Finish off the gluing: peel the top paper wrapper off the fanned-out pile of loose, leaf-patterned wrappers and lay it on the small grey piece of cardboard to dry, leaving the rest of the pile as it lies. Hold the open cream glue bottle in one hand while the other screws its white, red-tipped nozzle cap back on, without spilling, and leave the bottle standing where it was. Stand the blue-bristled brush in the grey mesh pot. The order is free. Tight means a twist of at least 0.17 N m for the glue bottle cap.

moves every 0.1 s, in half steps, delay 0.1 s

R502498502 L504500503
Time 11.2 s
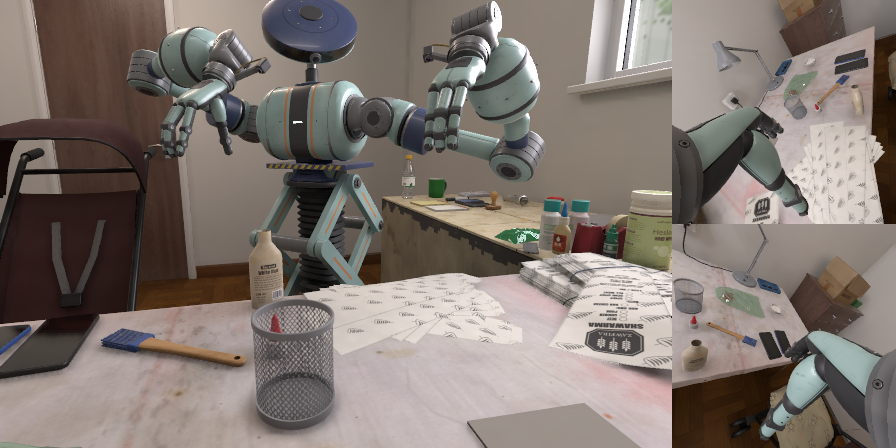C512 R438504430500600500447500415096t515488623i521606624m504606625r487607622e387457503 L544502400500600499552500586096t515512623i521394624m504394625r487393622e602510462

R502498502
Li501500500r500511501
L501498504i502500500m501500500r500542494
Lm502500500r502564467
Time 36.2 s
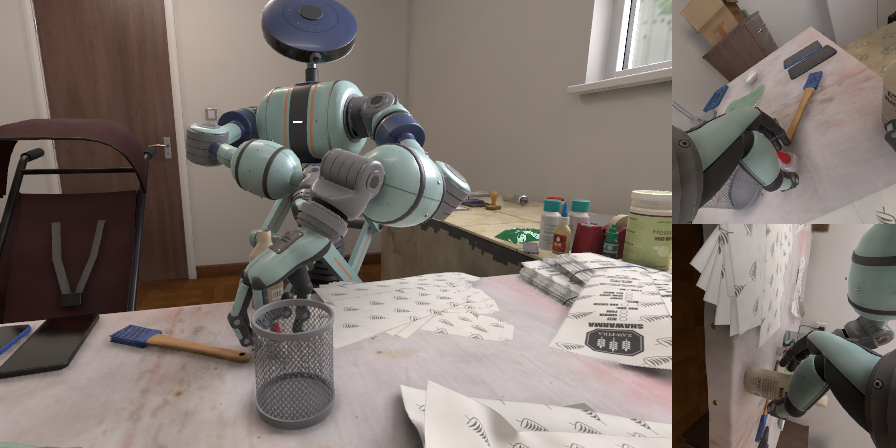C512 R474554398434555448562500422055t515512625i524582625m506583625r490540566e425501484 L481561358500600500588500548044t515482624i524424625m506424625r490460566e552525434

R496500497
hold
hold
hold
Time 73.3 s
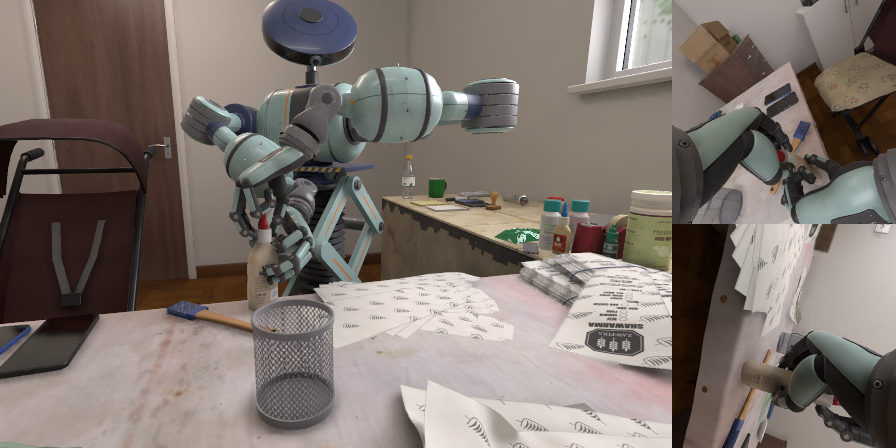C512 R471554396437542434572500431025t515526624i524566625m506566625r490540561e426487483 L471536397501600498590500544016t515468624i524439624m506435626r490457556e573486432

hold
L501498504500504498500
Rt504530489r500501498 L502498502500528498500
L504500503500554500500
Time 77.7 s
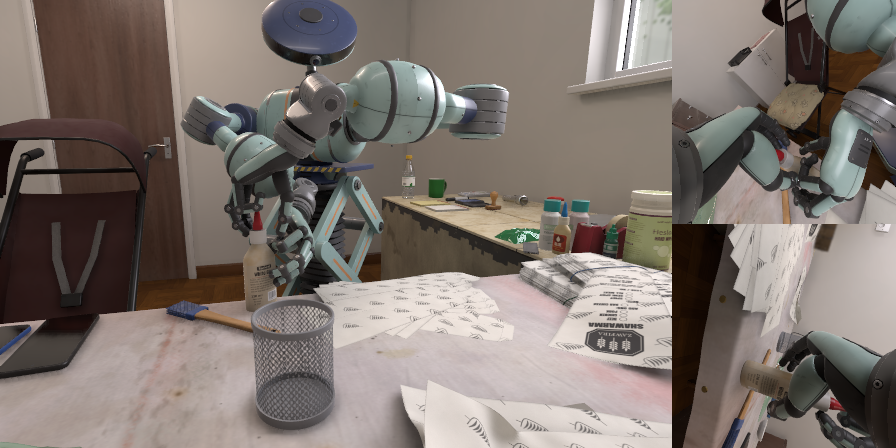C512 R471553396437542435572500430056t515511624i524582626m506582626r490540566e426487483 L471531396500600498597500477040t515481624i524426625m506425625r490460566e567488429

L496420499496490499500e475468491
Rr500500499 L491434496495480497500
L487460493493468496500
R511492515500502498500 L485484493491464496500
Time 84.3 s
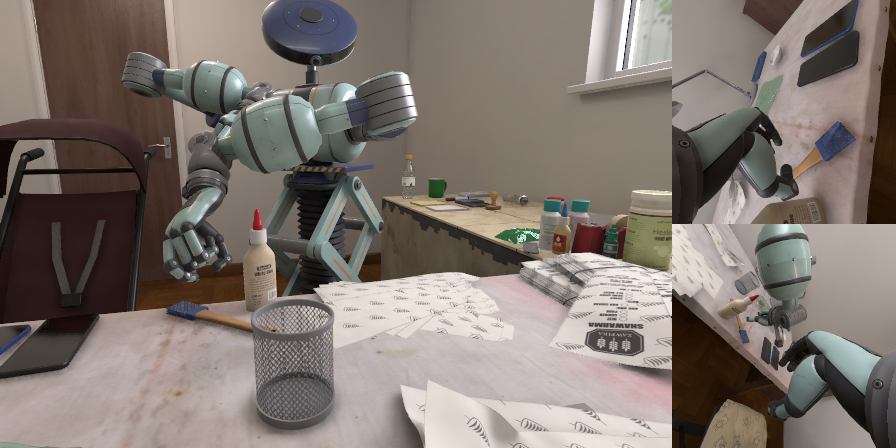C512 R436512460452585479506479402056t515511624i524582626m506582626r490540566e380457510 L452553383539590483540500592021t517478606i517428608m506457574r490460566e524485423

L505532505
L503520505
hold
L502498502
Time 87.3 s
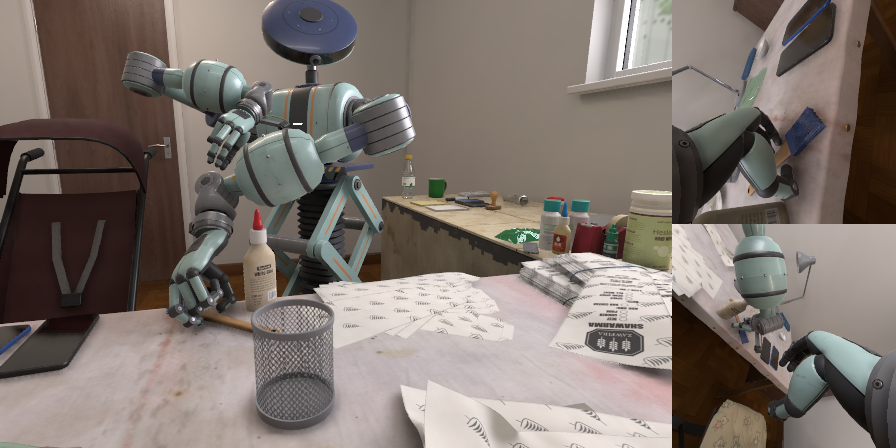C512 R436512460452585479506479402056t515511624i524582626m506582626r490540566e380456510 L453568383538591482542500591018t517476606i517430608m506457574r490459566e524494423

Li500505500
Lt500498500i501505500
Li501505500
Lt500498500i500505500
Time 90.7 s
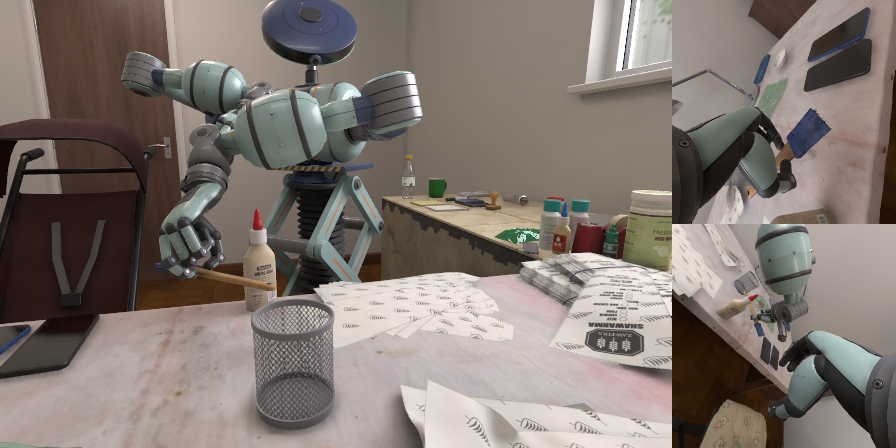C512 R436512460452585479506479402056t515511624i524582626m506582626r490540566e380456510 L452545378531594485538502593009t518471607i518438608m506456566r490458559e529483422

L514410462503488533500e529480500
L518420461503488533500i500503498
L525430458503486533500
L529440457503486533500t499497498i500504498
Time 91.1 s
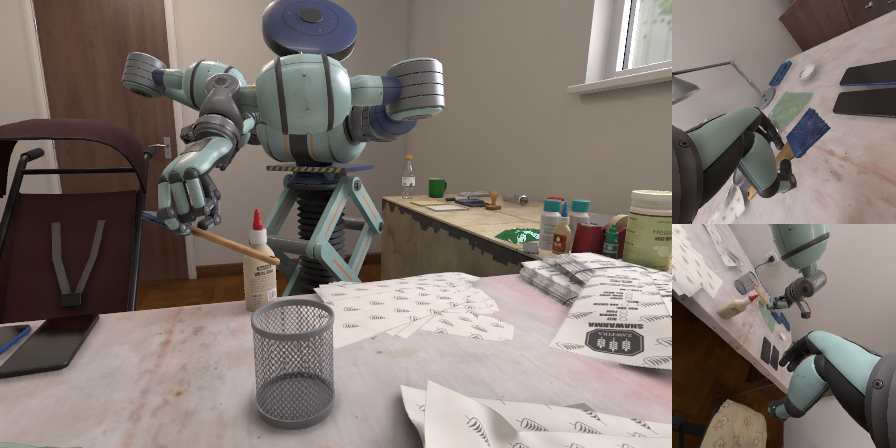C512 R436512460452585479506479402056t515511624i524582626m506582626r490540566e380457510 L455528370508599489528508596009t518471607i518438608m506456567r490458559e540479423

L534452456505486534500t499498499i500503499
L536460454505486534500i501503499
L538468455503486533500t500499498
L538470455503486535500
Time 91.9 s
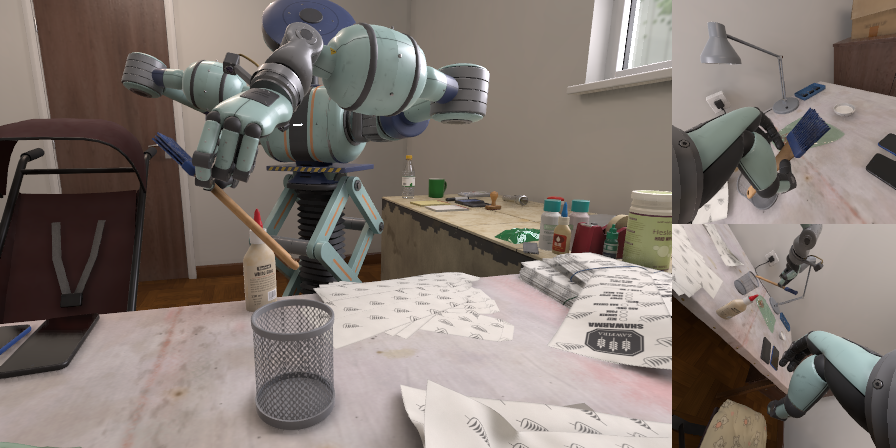C512 R436512460452585479506479402056t515511624i524582626m506582626r490540566e380457510 L468514350460591493503509600009t517471606i518437608m506456567r490458559e559482426

L540478457503486533500
L540478457505486534500
L540478457505486536500
L540478457503486533500
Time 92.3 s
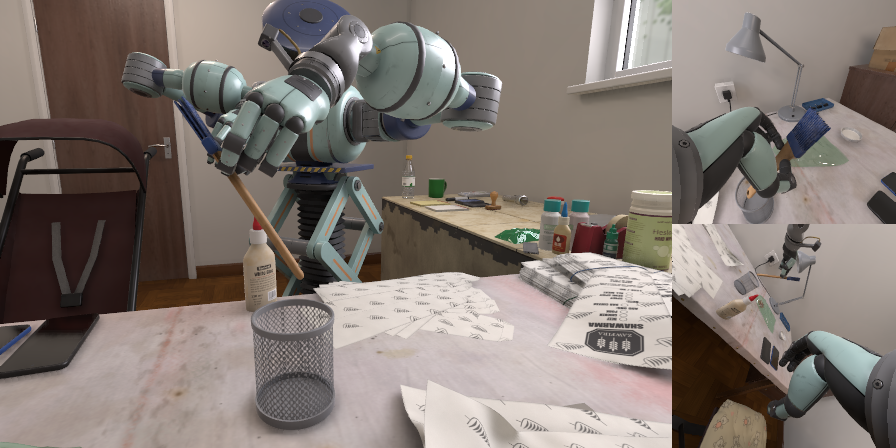C512 R436512460452585479506479402056t515511624i524582626m506582626r490540566e380457510 L476509339439579491491505599009t517471606i518437608m506456567r490458559e564485428

L536480463502488529500
L529482469501490525500
L521486480500492518500
L512492490502494511500
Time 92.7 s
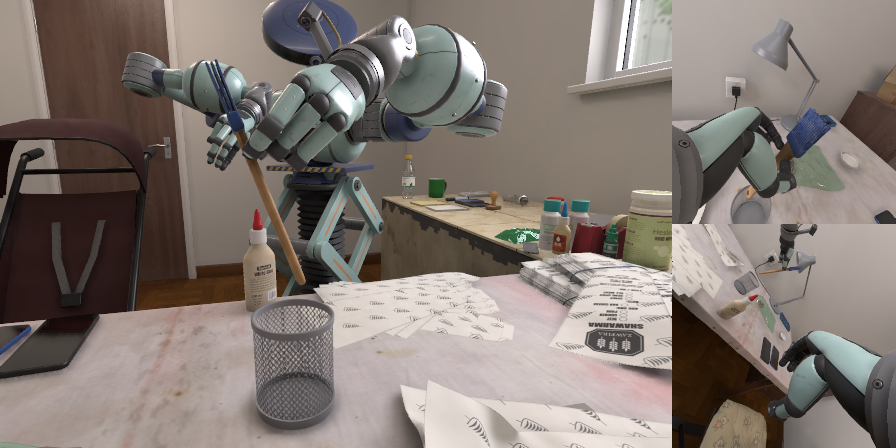C512 R436512460452585479506479402056t515511624i524582626m506582626r490540566e380457510 L481505332426566487483501599009t517471606i518437608m506456567r490458559e566487428

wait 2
L501498504
hold
L501500504
L500518508
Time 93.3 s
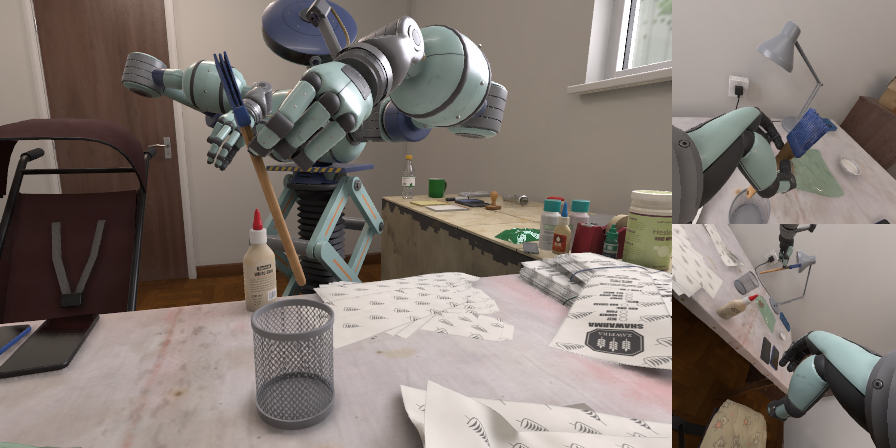C512 R436512460452585479506479402056t515511624i524582626m506582626r490540566e380457510 L482505331425565486482500598009t517471606i518437608m506456567r490458559e566487428

L500538510e483512494
L500554508500500502500
L501560506
L498568508
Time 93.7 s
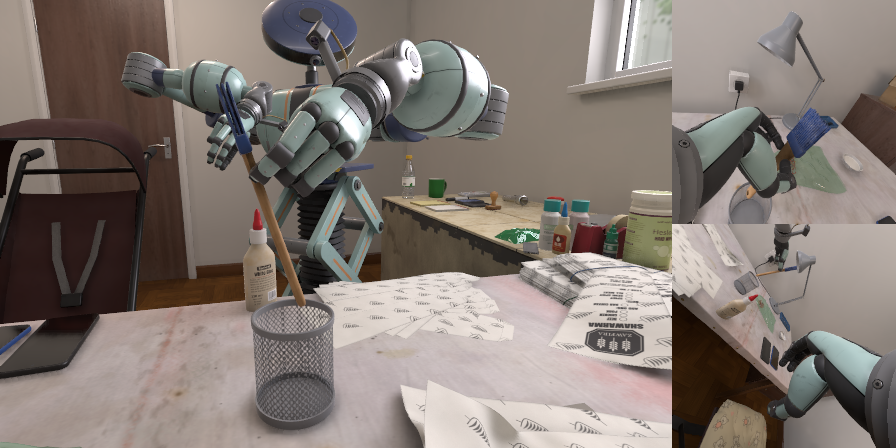C512 R436512460452585479506479402056t515511624i524582626m506582626r490540566e380457510 L482514331425565486482500598009t517471606i518437608m506456567r490458559e567491429

L496568507
L496566507500502500500
L499560506
L499546504
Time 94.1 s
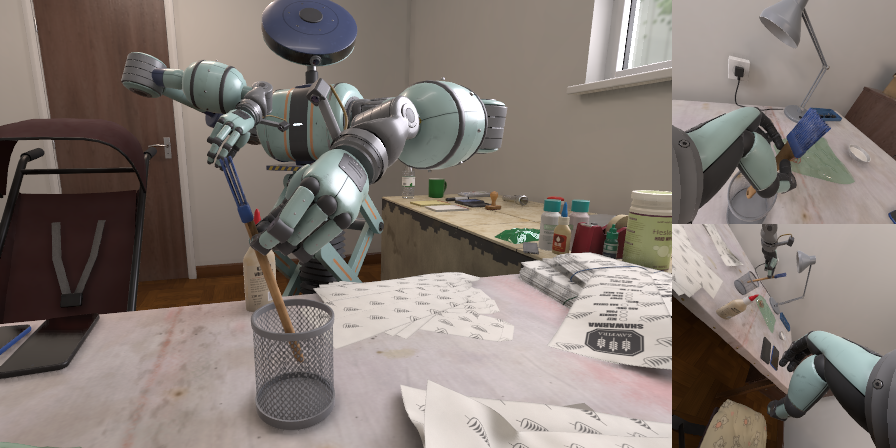C512 R436512460452585479506479402056t515511624i524582626m506582626r490540566e380457510 L481529332425565487483500598009t517471606i518437608m506456567r490458559e566496429

L497532505
L495522505
L495520505t500499500i500503499
L497510505i500501500
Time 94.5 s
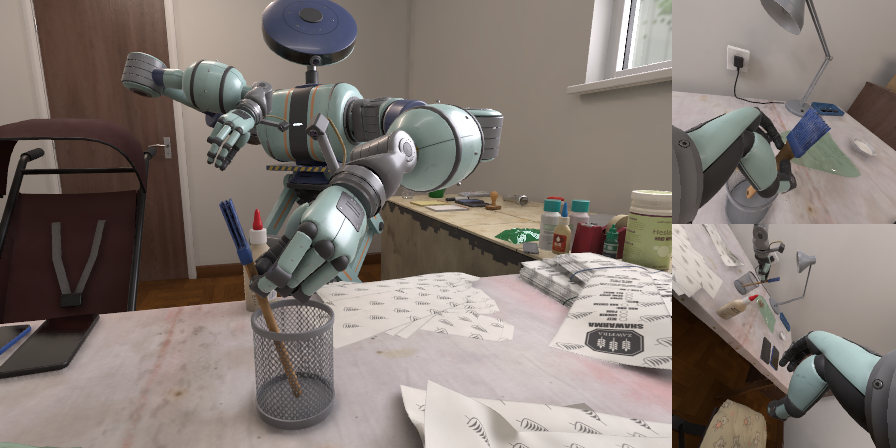C512 R436512460452585479506479402056t515511624i524582626m506582626r490540566e380457510 L480536332425565487483500598009t517471606i518437608m506456567r490458559e565499429

L499502506t500501500i500499500
hold
Li500499500
Lt500502500i500499500
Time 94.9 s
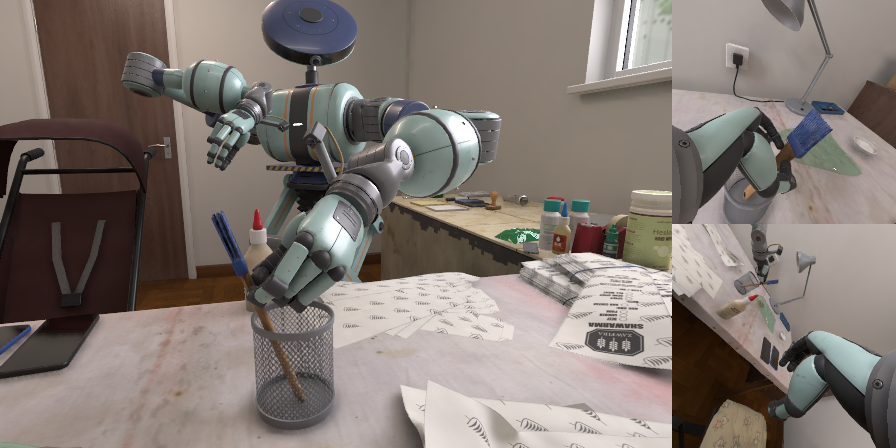C512 R436512460452585479506479402056t515511624i524582626m506582626r490540566e380457510 L480537331425565487483500598010t517472606i518436608m506456567r490458559e564499429

Lt499504500i499495500m500500503r500501502
Lt499507501i499492499m500500505r500501505
Lt499509501i498490499m500500506r500501505
Lt500505500r500501505
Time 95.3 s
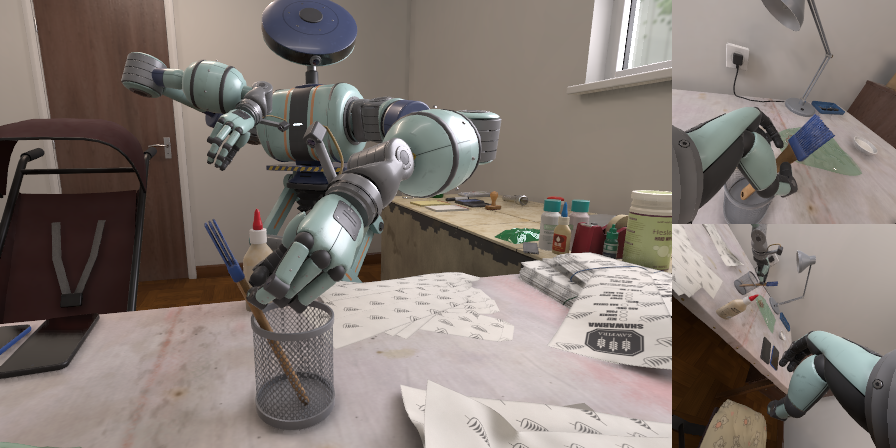C512 R436512460452585479506479402056t515511624i524582626m506582626r490540566e380457510 L480537331425565487483500598016t517475607i517432608m506456569r490459561e565499429

Li499497500m500500503
hold
hold
hold
L519490508t499503500i499497500e492494498
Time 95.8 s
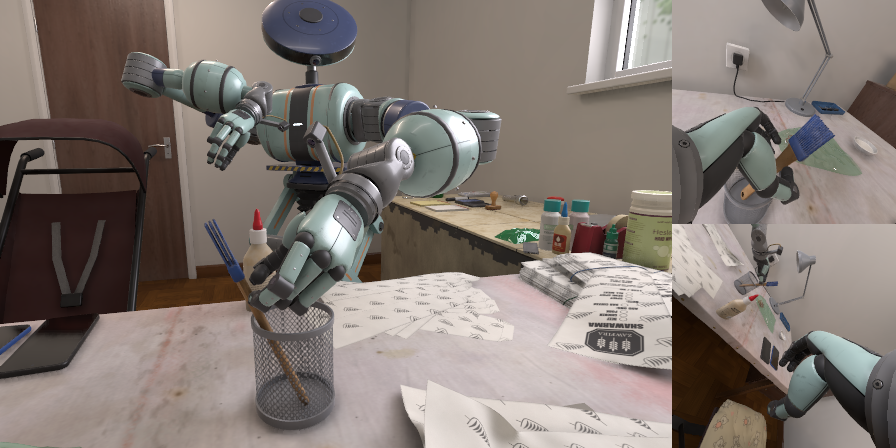C512 R436512460452585479506479402056t515511624i524582626m506582626r490540566e380457510 L480537331425565487483500598025t517481607i516426607m506456574r490460566e565499429

L538480512t499505502i499495502
L552470517
L556466526
L562456537i500499500
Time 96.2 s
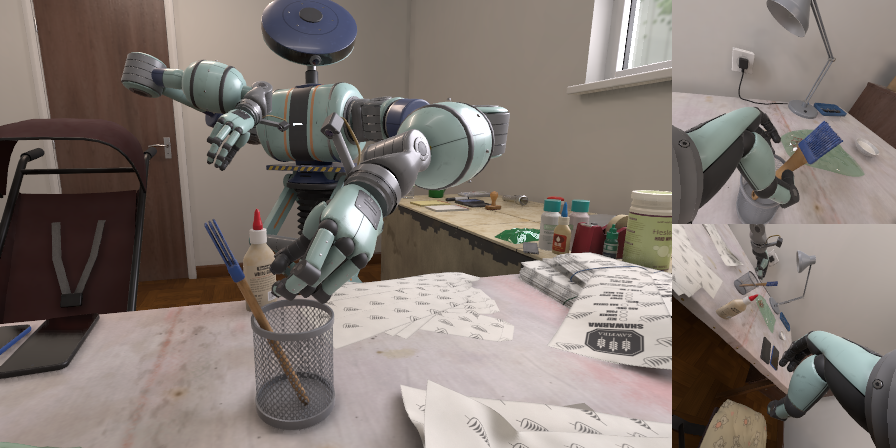C512 R436512460452585479506479402056t515511624i524582626m506582626r490540566e380457510 L488533333425565487482500598031t516485608i516421609m506456574r490460566e573496432

L564450546
L564448548500500500500
L558450545
L544462536
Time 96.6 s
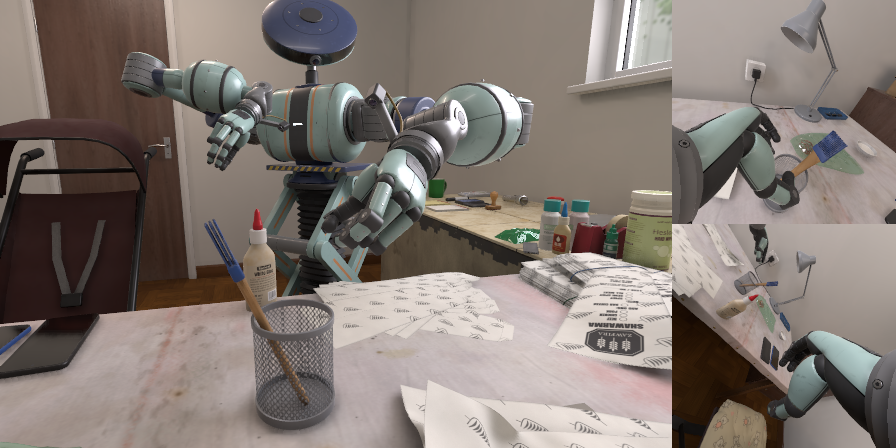C512 R436512460452585479506479402056t515511624i524582626m506582626r490540566e380457510 L501523342425565486482500598032t516485608i516421609m506456574r490460566e588491441

L528474524
L514488513
hold
hold
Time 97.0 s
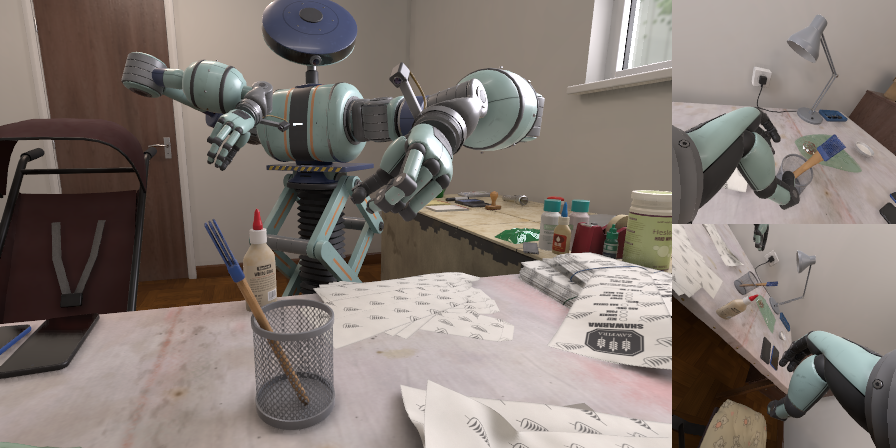C512 R436512460452585479506479402056t515511624i524582626m506582626r490540566e380457510 L507518346425565486482500598032t516485609i516421609m506456574r490460566e591490444

hold
hold
hold
hold
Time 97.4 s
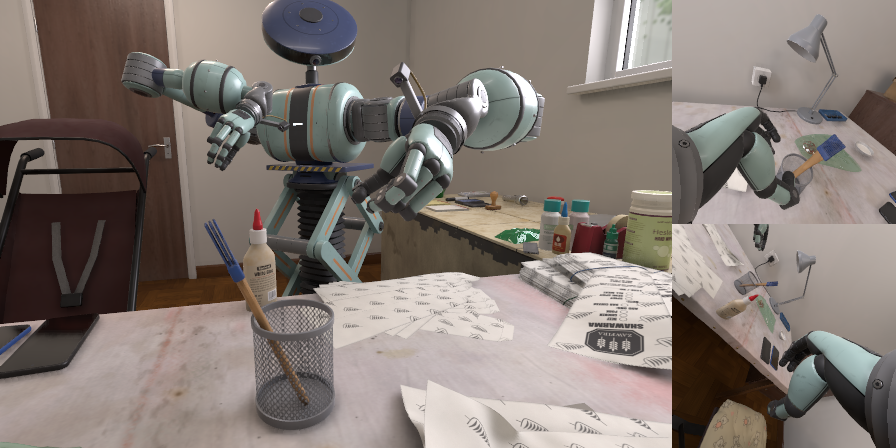C512 R436512460452585479506479402056t515511624i524582626m506582626r490540566e380457510 L507518346425565487482500598032t516485609i516421609m506456574r490460566e591490444

hold
hold
hold
hold
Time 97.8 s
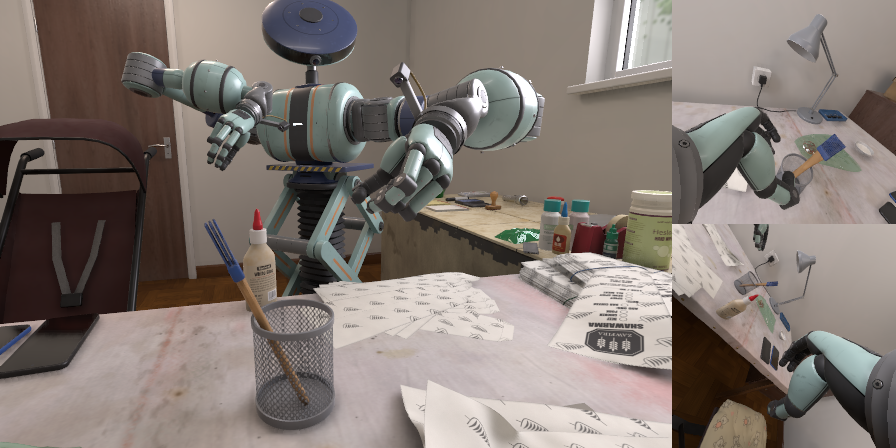C512 R436512460452585479506479402056t515511624i524582626m506582626r490540566e380457510 L507518346425565487482500598032t516485609i516421609m506456574r490460566e591490444

done
